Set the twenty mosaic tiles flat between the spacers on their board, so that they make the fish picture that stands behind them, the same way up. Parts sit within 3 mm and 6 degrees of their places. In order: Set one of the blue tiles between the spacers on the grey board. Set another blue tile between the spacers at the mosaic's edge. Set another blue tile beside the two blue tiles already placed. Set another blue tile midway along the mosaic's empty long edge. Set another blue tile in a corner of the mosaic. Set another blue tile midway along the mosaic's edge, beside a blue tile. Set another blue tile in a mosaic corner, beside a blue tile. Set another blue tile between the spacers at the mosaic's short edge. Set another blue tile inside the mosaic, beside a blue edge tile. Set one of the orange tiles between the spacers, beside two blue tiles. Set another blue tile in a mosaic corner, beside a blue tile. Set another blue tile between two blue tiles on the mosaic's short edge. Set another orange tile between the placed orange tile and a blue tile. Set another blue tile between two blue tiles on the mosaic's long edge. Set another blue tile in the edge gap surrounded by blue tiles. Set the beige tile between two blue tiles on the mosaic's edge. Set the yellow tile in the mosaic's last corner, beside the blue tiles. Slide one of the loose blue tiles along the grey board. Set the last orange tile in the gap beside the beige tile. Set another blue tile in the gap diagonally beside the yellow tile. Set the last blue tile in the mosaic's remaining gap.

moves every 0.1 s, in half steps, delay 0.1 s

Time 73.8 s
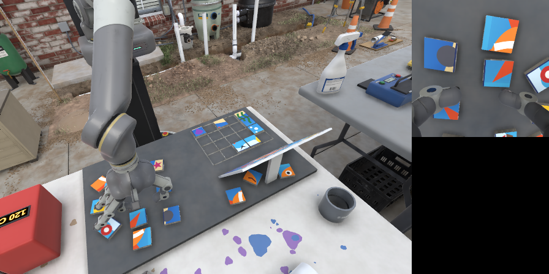C545 R444637322496600499406496466050t500462659i530623659m500535662r470622659e446510403

R486510480
hold
R498500500
hold
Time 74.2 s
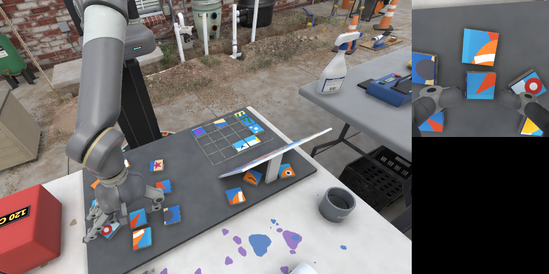C545 R440639317496600499406496467050t500462659i530623659m500535662r470622659e443514399

hold
R500512500
R500524502
R498526501
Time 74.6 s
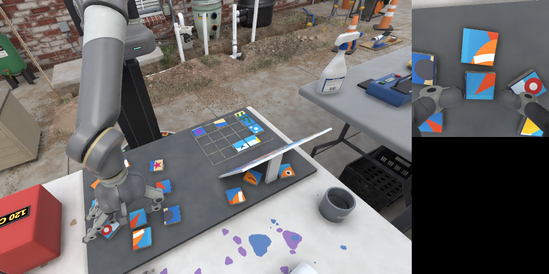C545 R440640317496600499406496467050t500462659i530623659m500535662r470622659e443515399

R498518500
R500510500
hold
hold
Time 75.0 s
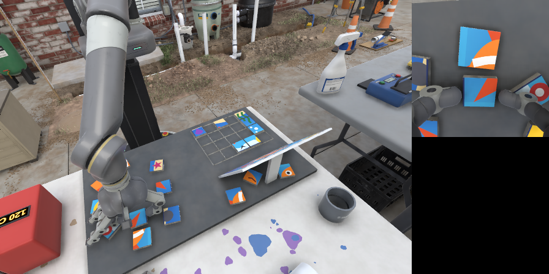C545 R440644317496600499406496467050t500462659i530623659m500535662r470622659e443517398

hold
Rt500505498i500502498m500492498r500503498
Rm500490498
Rt500504499m500497499
Rt500502500m500496500
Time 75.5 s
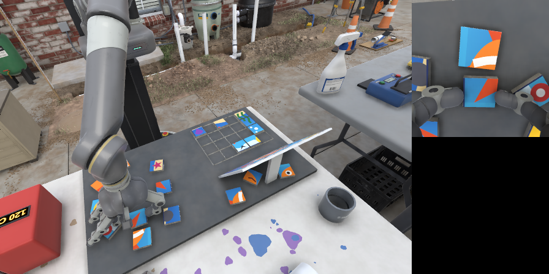C545 R440644317496600499406496467040t500466658i530622659m500529660r470624658e443517398

Rt500498501m500498499
Rt500500499i500500499m500494499r500496503
Rt500501499i500499501r500494505
Ri500499501r500494505
Rm500496499r500495504
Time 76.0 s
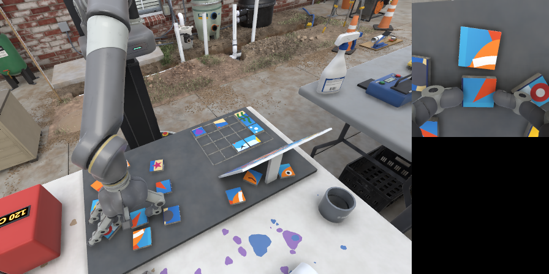C545 R440644317496600499406496467039t500465658i530619662m500527661r470621660e443517398

Ri500499500r500496503
Ri500499500r500497503
R500492500
R500476500i500497503r500498501
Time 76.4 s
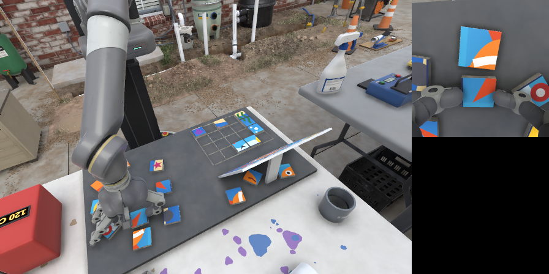C545 R440644317496600499406496467039t500465658i530618662m500527661r470616664e443517398

R503470505500494500500r500500499
R507476514500480500500i500496503r500501499
R514482528500464500500i500501499r500501500
R521484542500448500500
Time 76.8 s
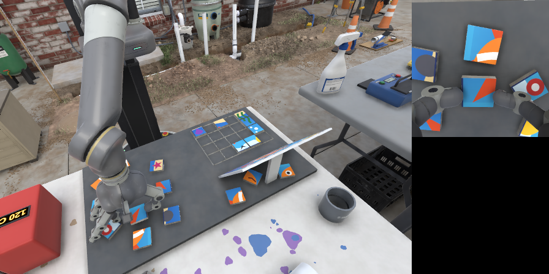C545 R441639320496600498410496457039t500465658i530615665m500527661r470616664e443510401

R528484556500434500500i500499500r500498501
R534486564500424500500i500498501r500502499
R537488567501420502500r500502498
R539490567501418502500r500499500
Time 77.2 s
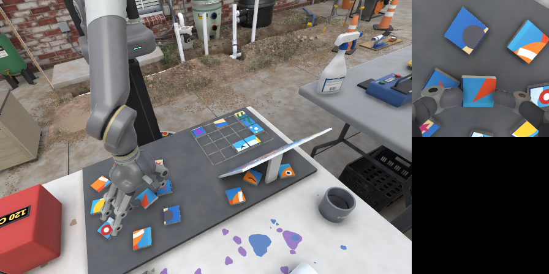C545 R448636332498600496444495417039t500465658i530615665m500527661r470616664e442497407

R541492568500418500500
R542492566500418500500
R544494564502418500500
R547498563502418500500
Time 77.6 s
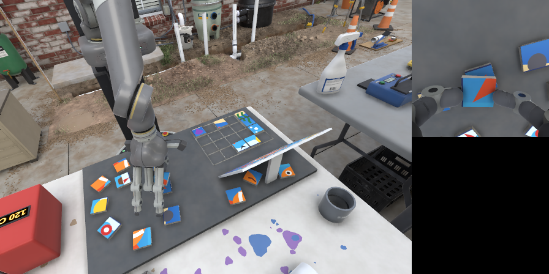C545 R456634345500600494498494400039t500465658i530615665m500527661r470614665e440489411

R547500563500418500500
R547498561500418498500
R549500559502418499500
R552502556500418500500
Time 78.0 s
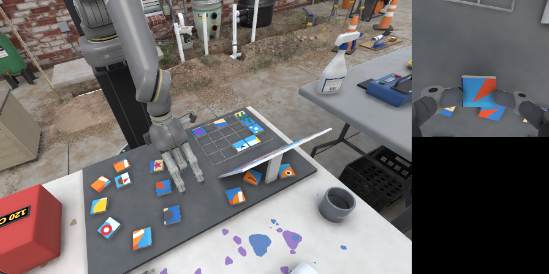C545 R467634360503600495559494420039t500465658i530615665m500527661r470614665e437484413

R552506556500418500500
R555506554502420499500
R555510552502420499500
R558512549500418498500
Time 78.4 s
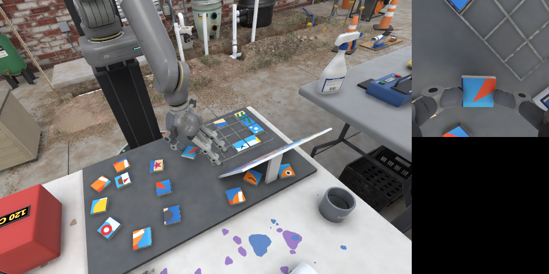C545 R479635372506600498596494471039t500465658i530615665m500527661r470614665e437484413

R555514544500424498500
R547514536500438500500
R535516525500452500500
R523514516500468498500
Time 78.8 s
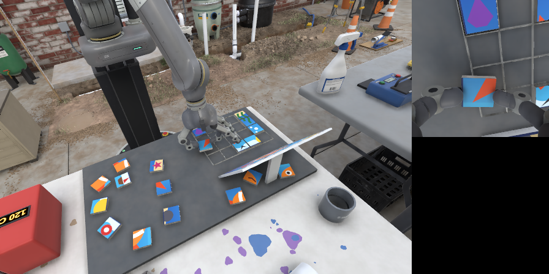C545 R491639383506600502594494533039t500465658i530615665m500527661r470614665e440489411

R510510509500482498500
hold
hold
hold
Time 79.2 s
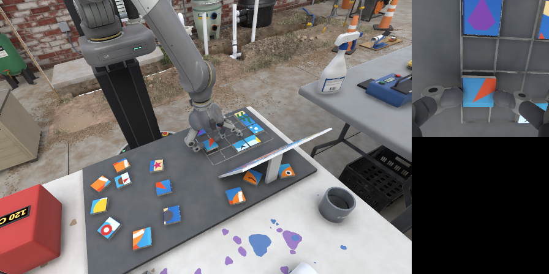C545 R494640385506600503589493544039t500465658i530615665m500527661r470614665e440490410

R500510500500500500500
R500520500500498500500
R500518498
R500510498
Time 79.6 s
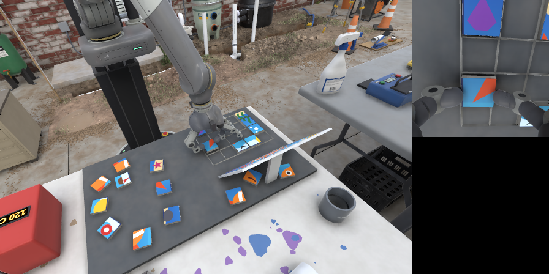C545 R494643385506600503589493545039t500465658i530615665m500527661r470614665e441492409

R500504500
hold
hold
hold
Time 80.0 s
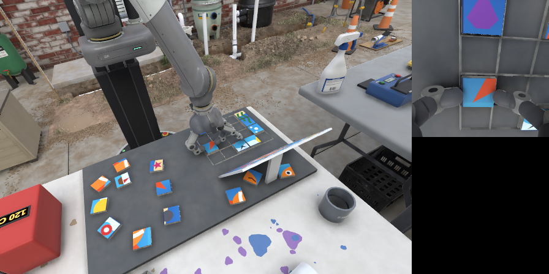C545 R494644384506600503589493545039t500465658i530615665m500527661r470614665e441493409

Rt500501500m500498499
Rt500499500m500499500
Rt500499502m500502500
Rt500498503
Rt500499502i500503498m500506500r500503498
Rt500501498i500506495r500507495
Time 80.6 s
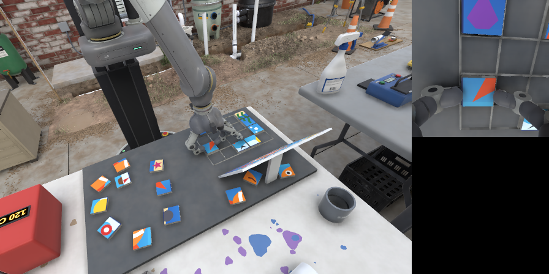C545 R494644384506600503589493545042t500463660i530615665m500529661r470614665e441493409

Rt500503497i500507495m500503499r500508494
Rt500502498i500506495r500506495
Rr500504497
hold
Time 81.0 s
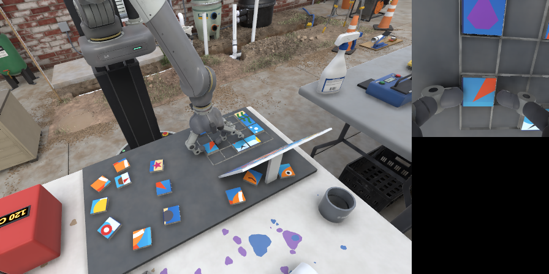C545 R494644384506600503589493545044t500465658i530623659m500532660r470621659e441493409

hold
R500486500t500498501i500503498m500503501
R499470498t500497502m500503502
R491468486t500498501i500505496
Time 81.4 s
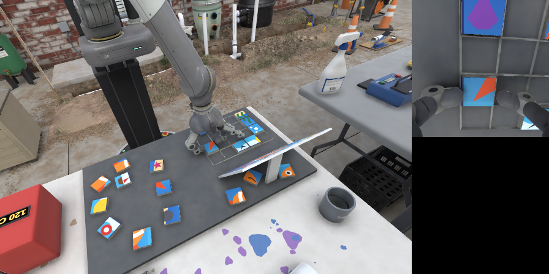C545 R494642384506600503589493545046t500464658i530620661m500534661r470624658e440491410

R482476471500502500500r500500499
R468480447500504502500i500502498r500501499
R458480426500506502500i500502498
R448482409500508500500
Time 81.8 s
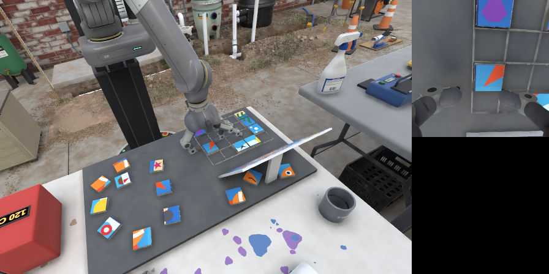C545 R489636375506600502590494543049t500463659i530622659m500535662r470624657e433489407

R440486399500508500500
R439490397500508502500
R439494397500508502500
R439496397500506502500
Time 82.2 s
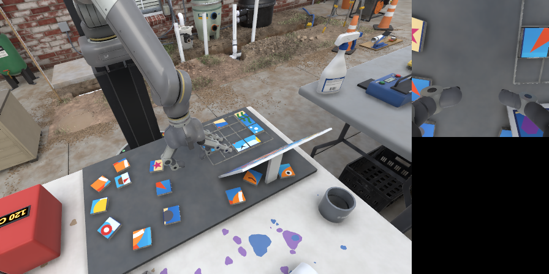C545 R477634356505600502592494538049t500463659i530622659m500535662r470625657e425492401

R439498395500506500500i500503497
R439502395500508500500
R439506397498508501500
R441510397498508501500
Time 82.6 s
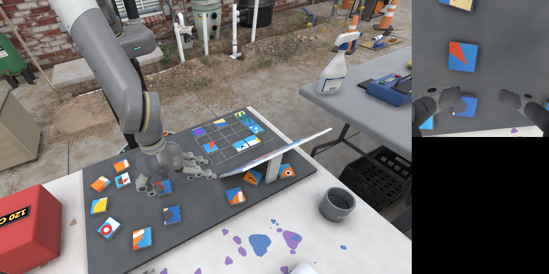C545 R464633332505600503594494533049t500463659i530622659m500535662r470625657e417501393

R442512400498508501500
R447516413498506501500
R459516430498506500500
R473516452
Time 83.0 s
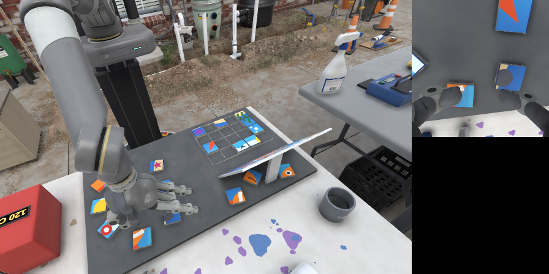C545 R451636311504600502596496528049t500463659i530622659m500535662r470625657e412515386

R485516470498502501500i500504496
R493510486
hold
hold
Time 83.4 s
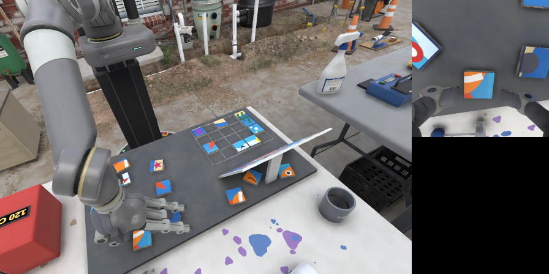C545 R447639303504600501596496526049t500463659i530622659m500535662r470625657e412524384

R502498500500500500500
R502500500
hold
R500502500
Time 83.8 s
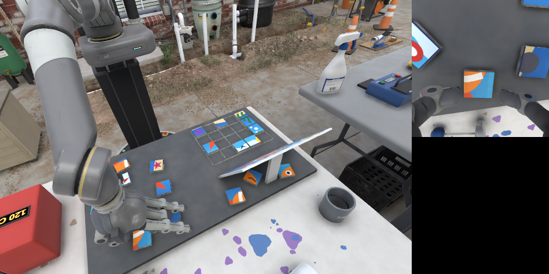C545 R447639303504600501596496526049t500463659i530622659m500535662r470625657e412524384

R500514500
R502524500
R502526500
R500518500
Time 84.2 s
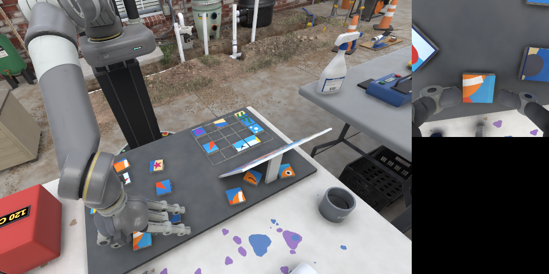C545 R447643303504600501596496526049t500463659i530622659m500535662r470625657e412528383

R500510500
R500502500
hold
hold
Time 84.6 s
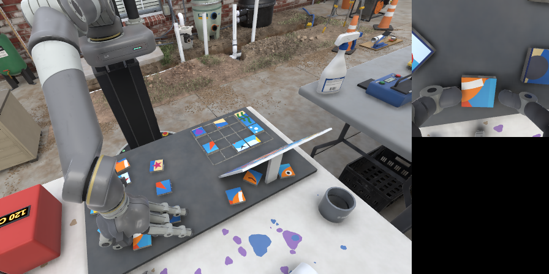C545 R447645303504600501596496526049t500463659i530622659m500535662r470625657e412529383

Rt500504498i500502498m500496498
Rm500490498
Rt500504499m500495499
Rt500498501i500503497m500495500
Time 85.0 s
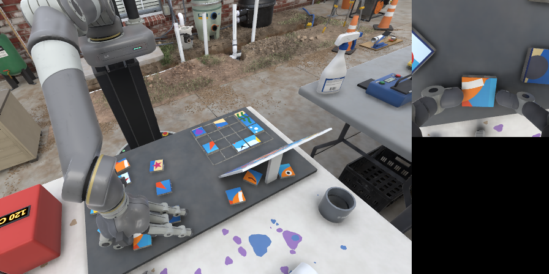C545 R447644303504600501596496526040t500466658i530621660m500529660r470625657e412528383

Rt500502500i500503498m500495499r500498502
Ri500501499r500495504
Ri500499500r500495504
Ri500497503r500496503
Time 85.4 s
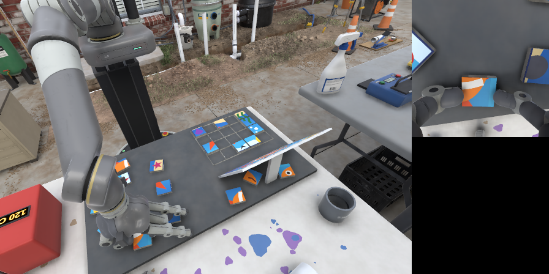C545 R447644303504600501596496526039t500465658i530622659m500528661r470621660e412528383

Ri500494504r500495504
Ri500495504
hold
hold
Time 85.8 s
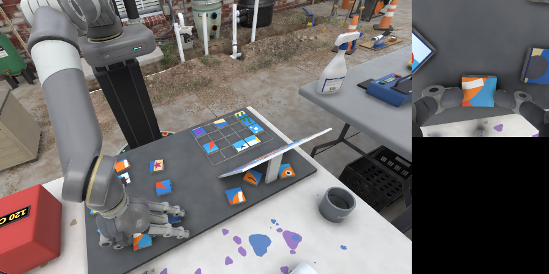C545 R447644303504600501596496526039t500465658i530616664m500528661r470616664e412528383

R500486500
R500472502
R504470517500506500500
R510478535500514500500
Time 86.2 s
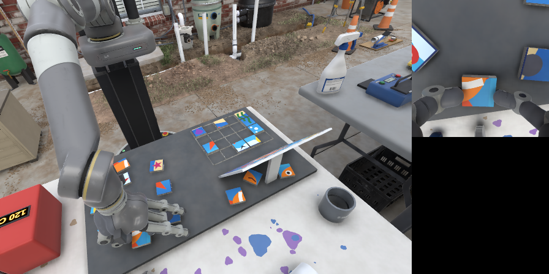C545 R447641304504600501597496525039t500465659i530616664m500528661r470616664e412526384

R518482560500524500500
R525482582500532500500
R531482600502538500500
R537484610502542500500i500499501r500499501
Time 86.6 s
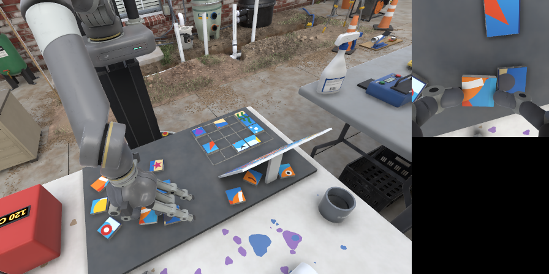C545 R452637319504600499600496505039t500465659i530616664m500528661r470616664e413510388

R543490613502542500500e549426551
R547492612502542500500e557438555
R554494610501544502500e557450555
R558496607501544502500e559460555
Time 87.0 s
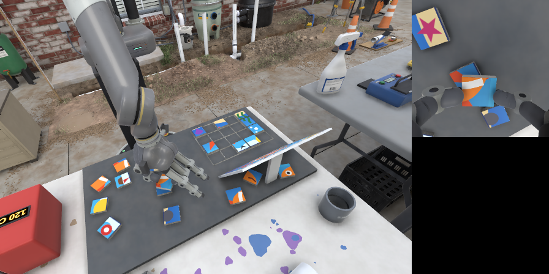C545 R461635344504600498596496472039t500465659i530615665m500528661r470615665e423493399

R563498604502544500500e564468557
R569500599502542500500
R574502594502542500500
R579506589502542500500
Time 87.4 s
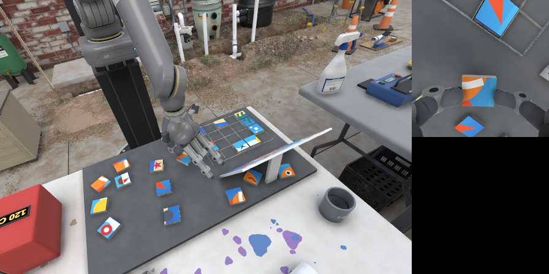C545 R476634367503600498581497441039t500465659i530615665m500528661r470615665e437485412

R587510581502542500500
R591512574502542500500
R582516559500536500500
R568518543500528500500
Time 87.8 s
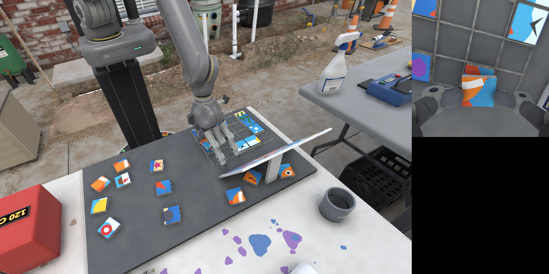C545 R495637384501600498558498418039t500465659i530615665m500528661r470615665e453486426

R549516526500520500500
R530516513500514500500
R515510506
hold
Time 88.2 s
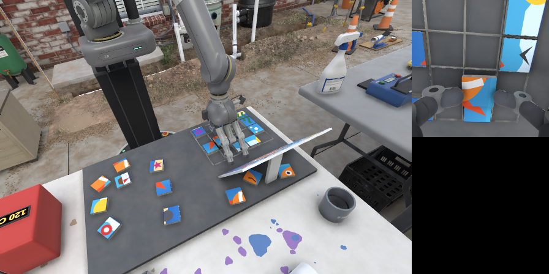C545 R505641389501600498545498411039t500465659i530615665m500528661r470615665e462492432

hold
hold
R498508500498502500500
R499516498
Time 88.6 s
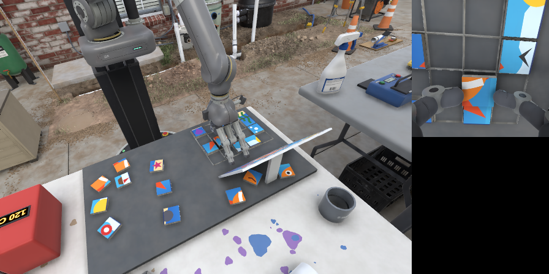C545 R505641389501600497545497411039t500465659i530615665m500528661r470615665e463493432

R498516500
R498510500
R498506500
hold
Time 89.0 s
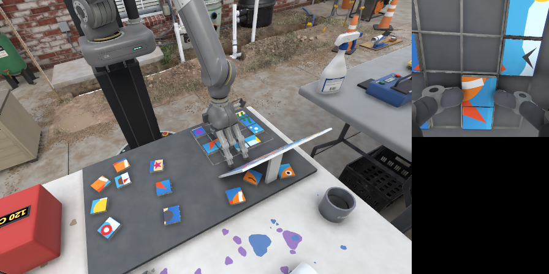C545 R505644389501600497544497410039t500465659i530615665m500528661r470615665e463494432

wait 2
Rt500501499m500498499
Rt500500499m500499500
Rt500499502m500502500
Rt500498503
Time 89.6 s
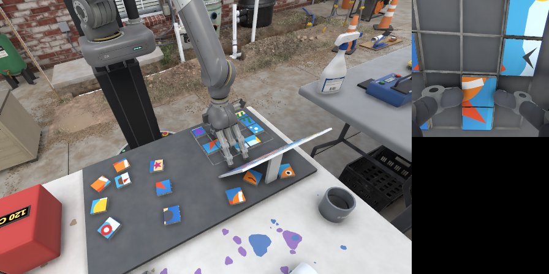C545 R505644389501600497544497410039t500465658i530615665m500528661r470615665e463494432

Rt500499501i500501499m500504500r500501499
Rt500500498i500505496m500505500r500505496
Rt500502497i500508494r500508494
Rt500501498i500508494m500502499r500507494
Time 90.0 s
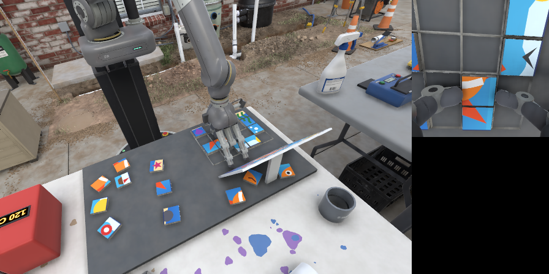C545 R505644389501600497544497410044t500464660i530616664m500531661r470616664e463494432

Rr500505495
Ri500502498
Ri500502498r500502498
R500492500t500497502i500503497m500502502r500502499
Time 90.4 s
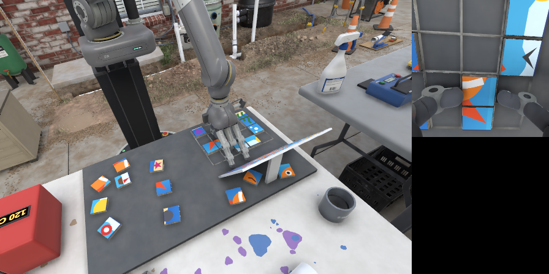C545 R505644389501600497544497410045t500465658i530622660m500533660r470623658e463494432

R500476500
R492470498500498500500i500504496m500502501
R477476492500496500500
R459480484500494500500
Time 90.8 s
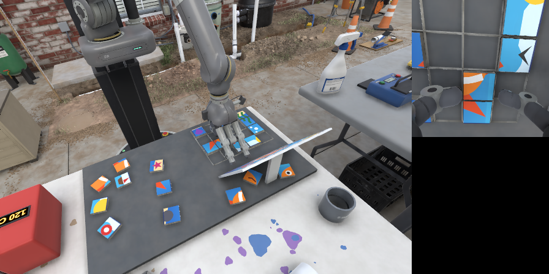C545 R504640389501600497545497411049t500463659i530622660m500535662r470625657e462491433

R436482474500492500500i500504496
R417482468500488500500
R404484464500486500500
R396488460500486500500
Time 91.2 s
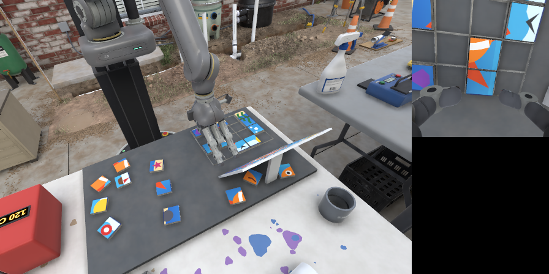C545 R488635383502600496552496415050t500462660i530622659m500535661r470625657e450483426

R397490459502486500500
R397492459502486500500
R394496460500486500500
R396496462500486500500
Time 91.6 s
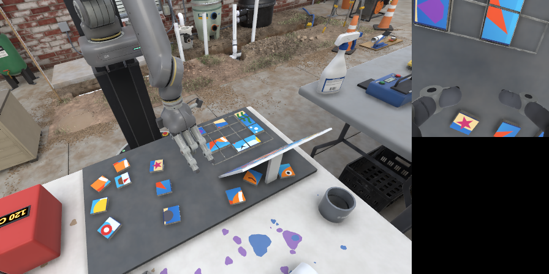C545 R468633374502600497561496420050t500462660i530622659m500535661r470625657e438479419

R396498460500486500500
R397500459500486500500
R395502458500486500500
R394504460500486500500
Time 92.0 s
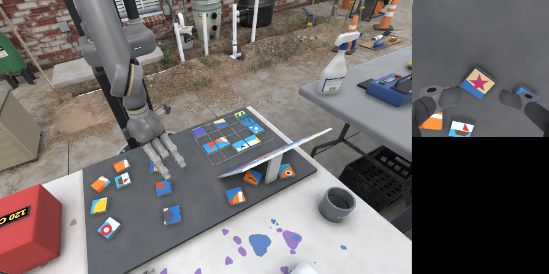C545 R442633364503600497570496429050t500462660i530622659m500535661r470625657e417477409

R394506460500486502500
R396508460500486502500
R398510461500486500500
R406512463500488500500
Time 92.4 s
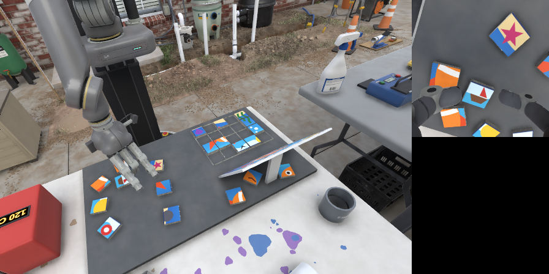C545 R421634357503600497577496437050t500462660i530622659m500535661r470625657e405479404

R419514468500490500500
R442516478500492500500
R462516487500494500500
R480510491
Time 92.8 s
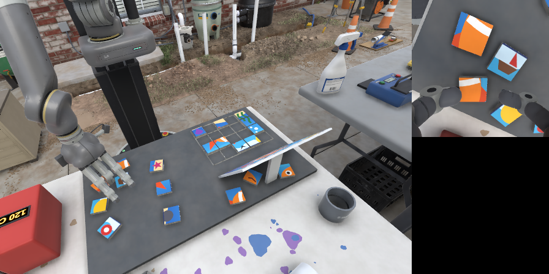C545 R403638350504600498582496443050t500462660i530622659m500535661r470625657e391483400

R492504498
R498500500500500502500
hold
hold
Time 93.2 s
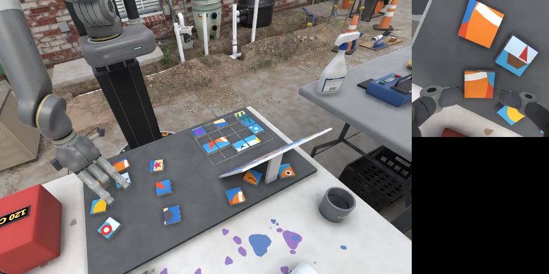C545 R400639348503600498583496445050t500462660i530622659m500535661r470625657e389484399

R500514500
R501526502
R502526500
R500518500
